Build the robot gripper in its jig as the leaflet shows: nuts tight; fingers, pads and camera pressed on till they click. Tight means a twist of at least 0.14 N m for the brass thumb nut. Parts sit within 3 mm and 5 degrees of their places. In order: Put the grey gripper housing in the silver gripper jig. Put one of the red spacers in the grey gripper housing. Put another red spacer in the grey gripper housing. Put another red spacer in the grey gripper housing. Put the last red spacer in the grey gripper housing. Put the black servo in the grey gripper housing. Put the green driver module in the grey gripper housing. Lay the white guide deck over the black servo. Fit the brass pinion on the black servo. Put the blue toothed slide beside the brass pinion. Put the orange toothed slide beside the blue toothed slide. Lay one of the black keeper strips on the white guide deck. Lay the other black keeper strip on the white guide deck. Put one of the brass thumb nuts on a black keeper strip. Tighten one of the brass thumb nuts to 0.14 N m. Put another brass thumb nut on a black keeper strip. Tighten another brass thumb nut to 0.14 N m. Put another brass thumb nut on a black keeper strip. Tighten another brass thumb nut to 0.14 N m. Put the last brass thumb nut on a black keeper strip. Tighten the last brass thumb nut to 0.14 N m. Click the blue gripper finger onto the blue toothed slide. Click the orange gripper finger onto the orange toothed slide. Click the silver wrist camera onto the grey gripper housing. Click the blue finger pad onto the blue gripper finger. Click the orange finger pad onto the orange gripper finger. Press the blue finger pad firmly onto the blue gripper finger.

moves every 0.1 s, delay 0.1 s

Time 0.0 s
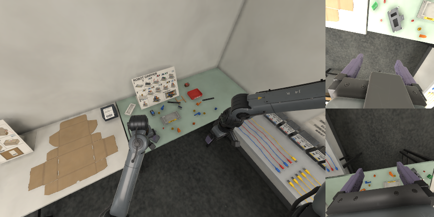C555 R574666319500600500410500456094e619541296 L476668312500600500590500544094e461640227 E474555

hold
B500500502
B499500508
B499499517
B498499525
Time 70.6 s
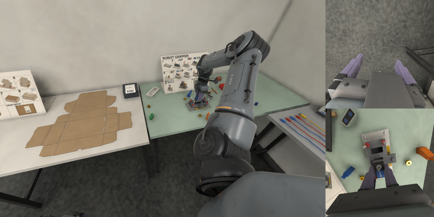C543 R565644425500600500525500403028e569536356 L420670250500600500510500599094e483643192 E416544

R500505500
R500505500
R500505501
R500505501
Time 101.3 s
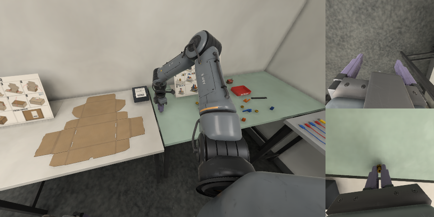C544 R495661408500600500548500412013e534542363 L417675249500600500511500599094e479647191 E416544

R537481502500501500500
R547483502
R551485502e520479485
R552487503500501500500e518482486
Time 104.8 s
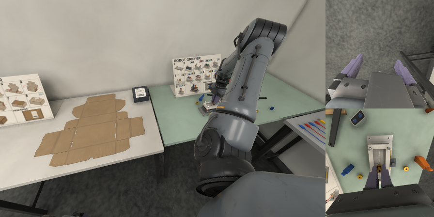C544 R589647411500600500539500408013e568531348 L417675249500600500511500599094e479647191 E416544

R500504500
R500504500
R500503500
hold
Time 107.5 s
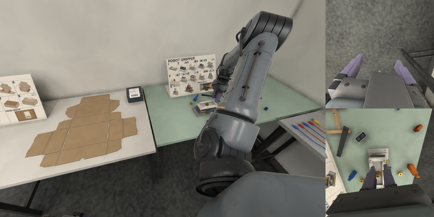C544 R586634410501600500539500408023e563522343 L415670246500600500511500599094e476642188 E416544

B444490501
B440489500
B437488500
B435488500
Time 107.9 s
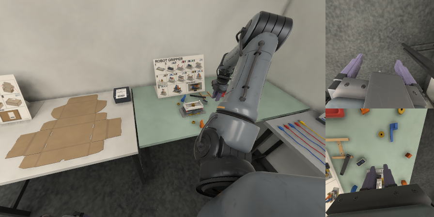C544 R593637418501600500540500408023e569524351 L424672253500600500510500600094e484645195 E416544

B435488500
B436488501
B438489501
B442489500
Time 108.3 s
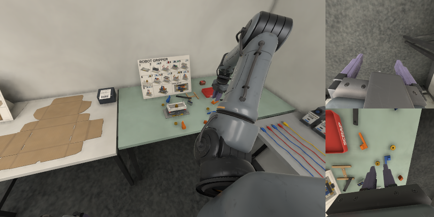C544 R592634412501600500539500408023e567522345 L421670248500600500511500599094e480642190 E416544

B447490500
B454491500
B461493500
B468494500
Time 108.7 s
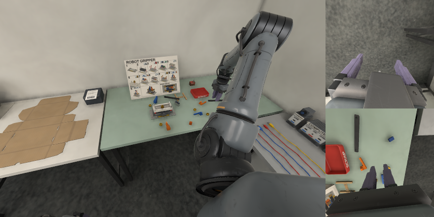C544 R593634409501600500538500408023e568522343 L420670248500600500512500599094e480642189 E416544

B477496501
B486497500
hold
R497500500
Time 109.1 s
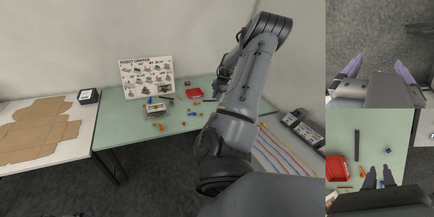C544 R593635413501600500539500408023e571523347 L422671250500600500510500599094e484643192 E416544

hold
hold
hold
hold
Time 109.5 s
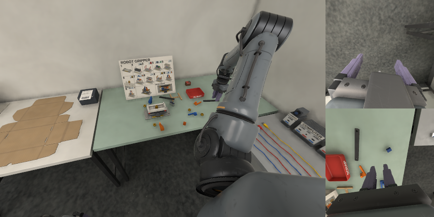C544 R590636411500600500539500408023e569524344 L419672248500600500511500599094e482644190 E416544

hold
hold
hold
R499500500500502500505
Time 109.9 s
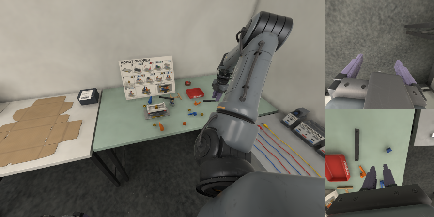C544 R590636411500600500539500408023e569524344 L419672248500600500511500599094e482644190 E416544

R493499498500509500500
R486498495500519500500
R478503491500531500500
R471511489500541500500
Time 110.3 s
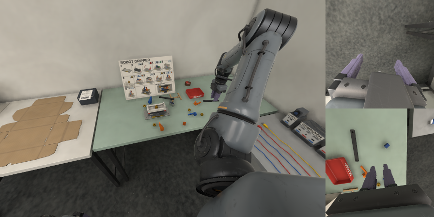C544 R586636409501600500518500402026e570523343 L419672248500600500511500599094e481644190 E416544

R468514488500546500500
R467515488500547500500
R467516488500547500500
R467516488500546501500
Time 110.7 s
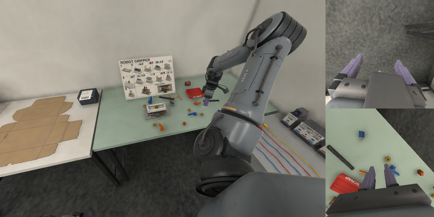C544 R571642404501600500450501414028e576525341 L419672248500600500511500599094e481644190 E416544

R470516489500542501500
R474516490499537500500e505514507
R482515493499526500500
R489512497500515500500
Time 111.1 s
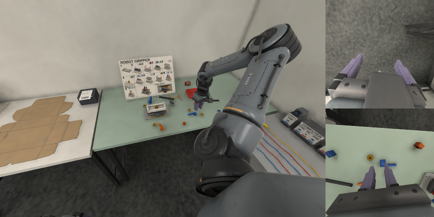C544 R559649399500600500409500458028e580531343 L419672248500600500511500599094e481644190 E416544

R495507499500507500500
hold
hold
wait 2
R502508499500499500500
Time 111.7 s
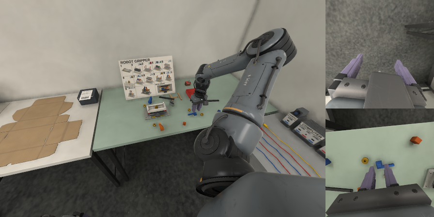C544 R557652399500600500406500466028e581534345 L419672248500600500511500599094e481644190 E416544

R502516499
R501518499
R501515500
R500508500
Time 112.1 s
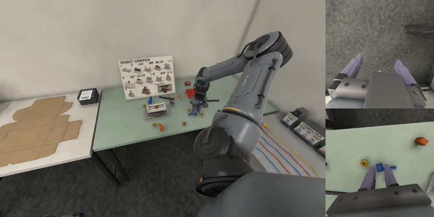C544 R558657398500600499406500466028e581537346 L419672248500600500511500599094e481644190 E416544

R500502500
hold
hold
hold
R500500500500500500472
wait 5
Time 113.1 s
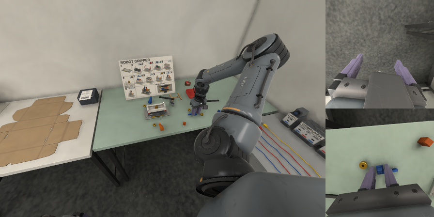C544 R558659398500600499406500466028e580538347 L419672248500600500511500599094e481644190 E416544

hold
hold
hold
hold
R498495500500497500500
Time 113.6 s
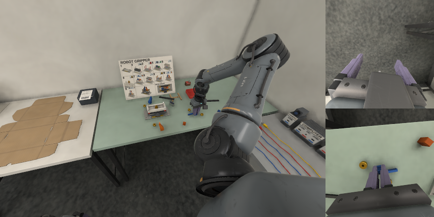C544 R558659398500600499406500466011e580538347 L419672248500600500511500599094e481644190 E416544

R493486500500492500500
R483480501500481500500
R469480502500465500500
R460482501500455500500
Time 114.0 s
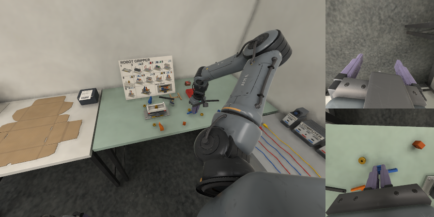C544 R554654399500600500413500451011e579535346 L419672248500600500511500599094e481644190 E416544

R457483501500453500500
R458482501500453500500
R459482501500453500500
R458482501500453500500
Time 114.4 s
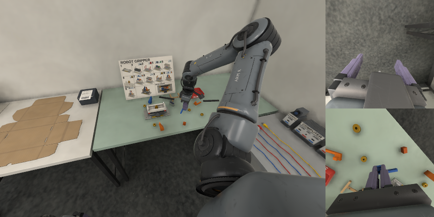C544 R536646399501600500466500406011e568528349 L419672248500600500511500599094e482644190 E416544

R457482502500452500500
R458483502500452500500
R458486501500453500500e468489501
R458490501500453500500e466491501
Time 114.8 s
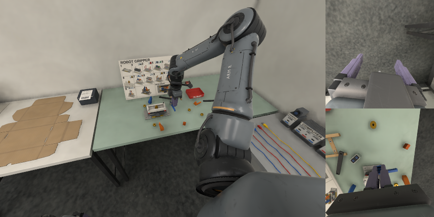C544 R517638400501600501539500408011e555523350 L419672248500600500511500599094e481644190 E416544

R458495501500452500500e465496502
R458499502500452500500e465499502
R459501502500453500500e464500502
R460503501500455500500e464501501
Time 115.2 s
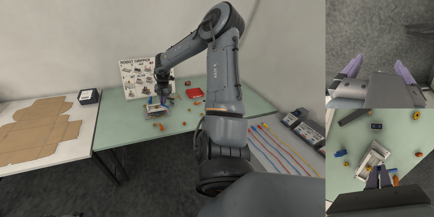C544 R498635401501600501591500458011e539521351 L419671248500600500511500599094e481644190 E416544

R463506501500459501500e466504500
R473510501500469501500
R486514501500483500500
R495512500500494500500
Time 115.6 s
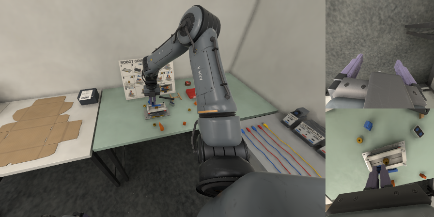C544 R482638401500600500598500518011e524522351 L419671248500600500511500599094e481644190 E416544

R499506500
hold
hold
hold
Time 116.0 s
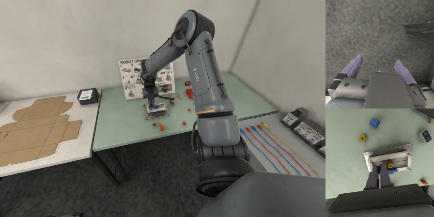C544 R481641401500600500597500523011e522524352 L419671248500600500511500599094e481644190 E416544

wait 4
R500502500
R500504500
R500505500
R500505500
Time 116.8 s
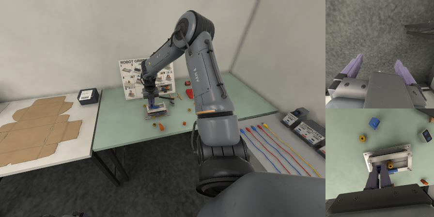C544 R481642401500600500597500523011e522525353 L419671248500600500511500599094e481644190 E416544

R500504500
R500504500
R500504500
R501505500
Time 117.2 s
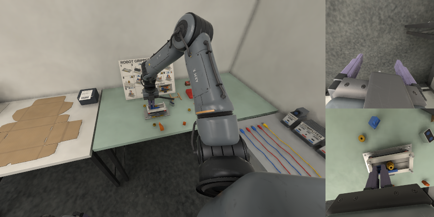C544 R481644401500600500597500523011e522526353 L419671248500600500511500599094e481644190 E416544

R500505500
R500503500
hold
hold
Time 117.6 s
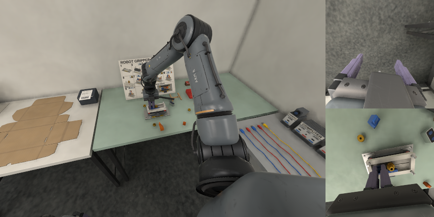C544 R481646401500600500597500523011e522527354 L419671248500600500511500599094e481644190 E416544

R500500500500500500510
R500500500500500500509
hold
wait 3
R501494500
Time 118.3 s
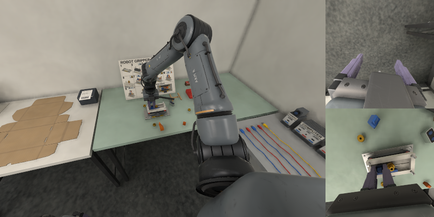C544 R481646401500600500597500523020e522527354 L419671248500600500511500599094e481644190 E416544

R501483501
R510477504500510500500
R526479509500526500500
R539486513500537500500
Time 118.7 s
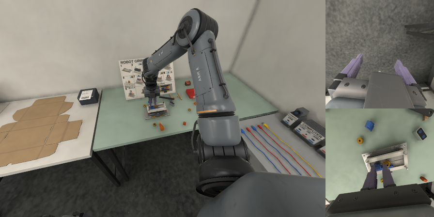C544 R484638403500600501599500511020e525524352 L418671248500600500511500599094e482644190 E416544

R546494514500543500500
R548499515500546500500e533503503
R548503515500546500500e530506503
R548506515500546500500
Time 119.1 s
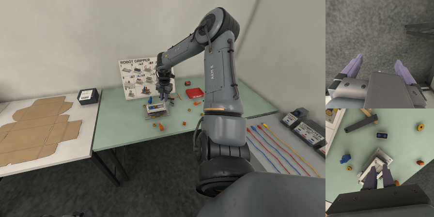C544 R505636409500600501584500446020e540524353 L419671248500600500511500599094e481644190 E416544

R547508516500546500500
R547509516500546500500
R547509515500545500500
R547509515500545500500
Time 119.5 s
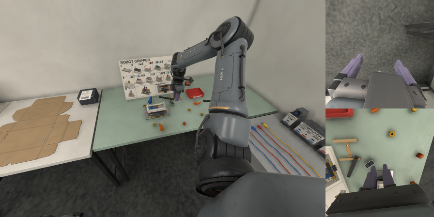C544 R526640416500600500528500404020e553529355 L419671248500600500511500599094e481644190 E416544

R547509515500546500500
R548509515500546500500
R548509516500546500500
R544510515500543500500
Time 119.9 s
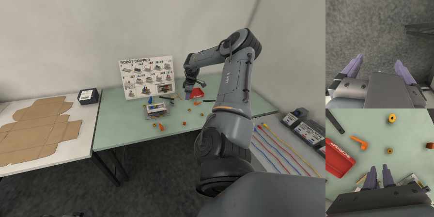C544 R548644423500600500458500409020e564536355 L419671248500600500511500599094e482644190 E416544

R539511513500538500500
R529513509500528499500
R515515504500514499500
R504512502500505500500
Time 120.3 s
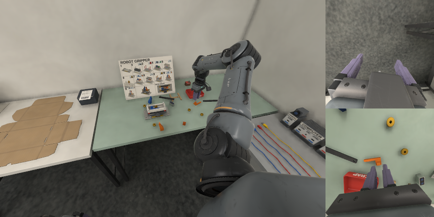C544 R563649427500600500419500441020e569545357 L419672248500600500511500599094e481644190 E416544

R500505501
hold
hold
R500500500
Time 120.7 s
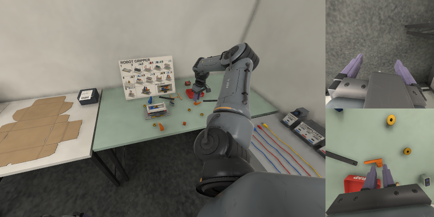C544 R563652428500600500418500443020e569547358 L419671248500600500511500599094e482644190 E416544

hold
hold
R500500500500500500508
hold
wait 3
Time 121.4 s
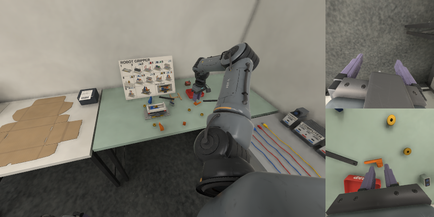C544 R563652428500600500418500443028e569547358 L419671248500600500511500599094e481644190 E416544

hold
R500504500
R501512500
R500517500500499500500
R500517500
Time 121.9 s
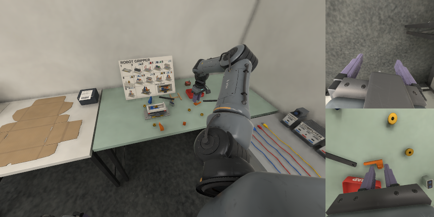C544 R564655428500600500418500442028e569549359 L419671248500600500511500599094e481644190 E416544

R500511500
R500505500
hold
hold
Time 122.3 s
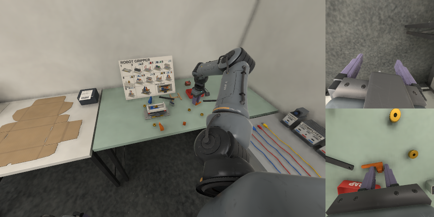C544 R563659428500600500419500442028e569552360 L419671248500600500511500599094e481644190 E416544

hold
hold
R500499500500500500472
hold
R500500500
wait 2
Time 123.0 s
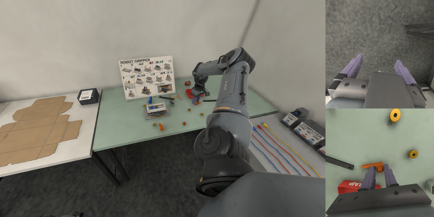C544 R563659428500600500419500442026e569552360 L419671248500600500511500599094e481644190 E416544

hold
hold
hold
R497495499500496500500
R491487497500489500500
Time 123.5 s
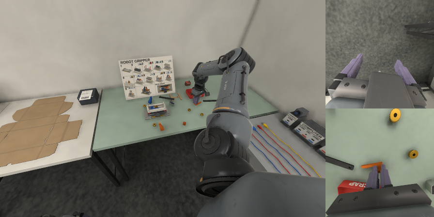C544 R563659428500600500419500442011e569552360 L419671248500600500511500599094e481644190 E416544

R481481494500477500500
R469479489500463500500
R460480486500454500500
R458483486500451500500e480473495
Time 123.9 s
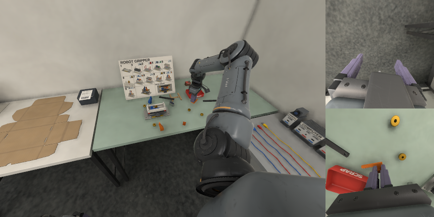C544 R555652425500600500444500417011e567544358 L419672248500600500511500599094e481644190 E416544

R458485485499451500500
R458485485499451500500
R458484486500451500500
R458485486500451500500
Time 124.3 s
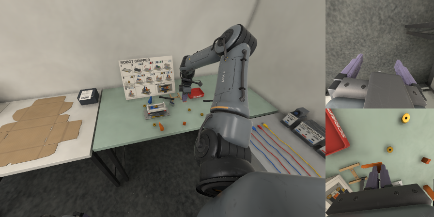C544 R536644418500600500518500402011e557533356 L419671248500600500511500599094e481644190 E416544

R458485486500451500500
R459485485500450500500
R459485485499450500500
R458487486499451500500
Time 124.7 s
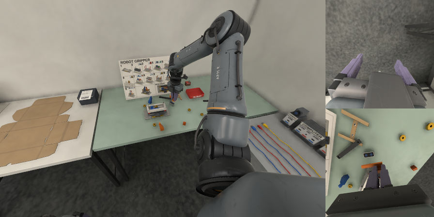C544 R517637412501600501581500442011e546524353 L419671248500600500511500599094e481644190 E416544

R460495487500454500500e470489493
R465506488500458501500e471496497
R475514491500469501500e479503502
R488518495500485500500
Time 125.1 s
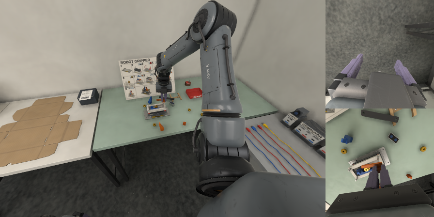C544 R500636406500600500600499510011e533520350 L419671248500600500511500599094e481644190 E416544

R497514499500496500500
R500506501
hold
hold
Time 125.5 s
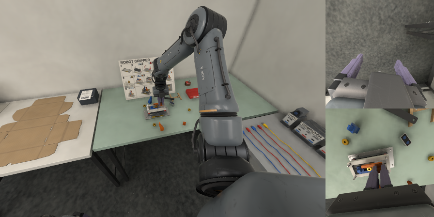C544 R497641405500600500597500523011e530522352 L419672248500600500511500599094e481644190 E416544

hold
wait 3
R500501500501500500500
R500503500502500501500
R500503500503500501500
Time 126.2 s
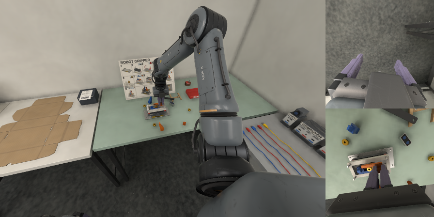C544 R497641405500600501597499523011e530522352 L419672248500600500511500599094e482644190 E416544

R500502500
R500501500
R500503500
R500504500
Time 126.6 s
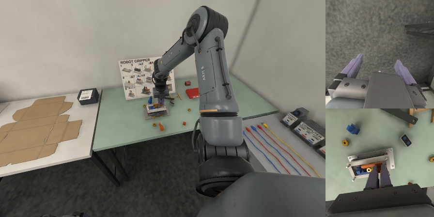C544 R497642405500600504597500523011e531522352 L419672248500600500511500599094e481644190 E416544

R500505500
R500505500
R500504500
R500504500
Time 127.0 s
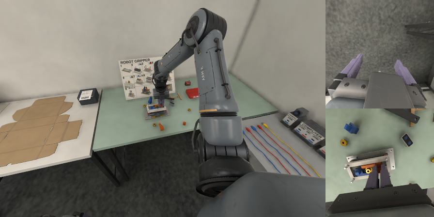C544 R497645405499600504597500523011e530523353 L419672248500600500511500599094e481644190 E416544

R500504500
R500503500
hold
hold
R500502500500500500510
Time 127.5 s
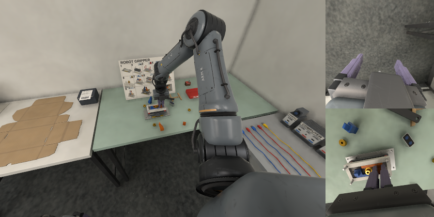C544 R497646405500600504597500523011e530524353 L419672248500600500511500599094e481644190 E416544

R500502500500500500509
hold
R500501500
R500492500
R501480501
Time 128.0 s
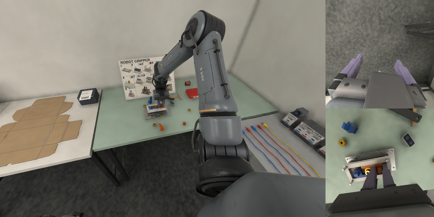C544 R497646405500600503597500523020e530525354 L419672248500600500511500599094e482644190 E416544

R511475504500506500500
R527478510499516501500
R540487515499523501500
R547499517499527500500
